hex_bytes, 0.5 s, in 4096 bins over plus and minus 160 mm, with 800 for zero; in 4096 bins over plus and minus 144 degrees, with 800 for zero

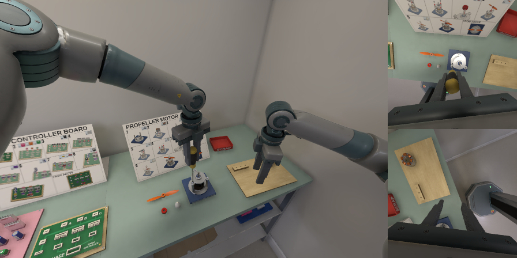R 249 480 385, 0 100 0, -15 0 -99, 56. L -7 436 418, 1 100 0, 80 -1 60, 29. Base. Camera 668, 0 57 82, 100 0 0

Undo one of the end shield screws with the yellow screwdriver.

8008018008008008008F48048127DE7FE7FDAC0DA9800800800
